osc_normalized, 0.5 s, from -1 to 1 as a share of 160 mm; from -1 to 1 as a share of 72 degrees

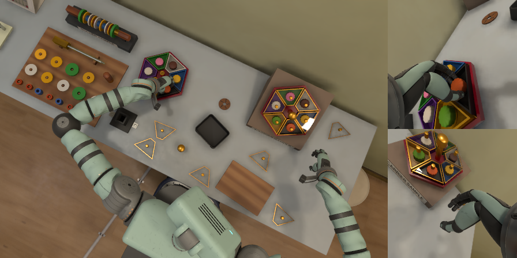R 531 -333 126, 0 0 -100, 100 10 0, 37, tips 13 15 104, 20 63 105, 5 64 105. L 546 326 42, 0 0 -100, -95 31 0, 28, tips 14 -17 105, 20 -59 105, 5 -57 105. Base. Camera 256 75 1279, 15 5 -99, 46 -89 2

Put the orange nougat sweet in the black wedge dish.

[0.000, 0.000, 0.000, 0.000, 0.000, 0.000, 0.10, 0.000, 0.000, 0.000, 0.000, 0.000, 0.000, 0.000, 0.000, 0.000, 0.001, 0.000, 0.006, 0.000, 0.000, 0.000, 0.18, -0.004, 0.061, 0.008, 0.007, -0.038, 0.005, -0.003, -0.039, 0.006, 0.000, 0.000, 0.000]
